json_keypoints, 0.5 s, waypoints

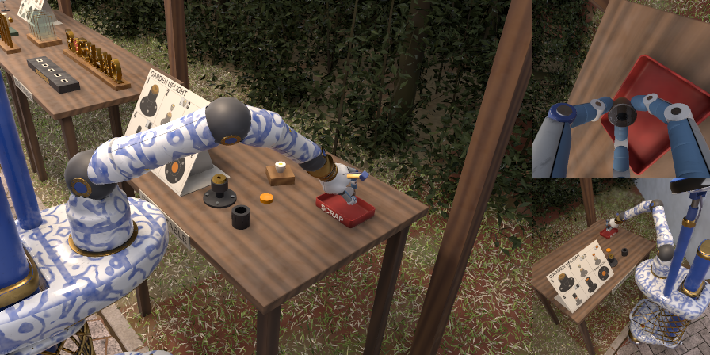R 723 -202 68, 70 0 -71, -71 2 -70, 28, tips 0 -20 146, 19 11 147, -20 12 146. Base. Camera -229 -918 838, 56 64 -53, 76 -64 3
{"arm": {"points": [638.3, -201.7, 153.0, 739.5, -202.6, 84.3, 705.7, -201.9, 50.9], "thumb": [0.0, -20.0, 145.7], "index": [19.3, 11.0, 146.5], "middle": [-20.1, 11.7, 146.0]}, "base": [0.0, 0.0, 0.000]}

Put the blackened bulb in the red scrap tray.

{"arm": {"points": [644.6, -199.3, 136.0, 740.5, -200.1, 62.1, 717.4, -199.6, 39.2], "thumb": [0.0, -0.8, 136.5], "index": [-9.2, -3.5, 129.0], "middle": [7.0, -2.2, 129.0]}, "base": [-0.1, 0.1, 0.000]}
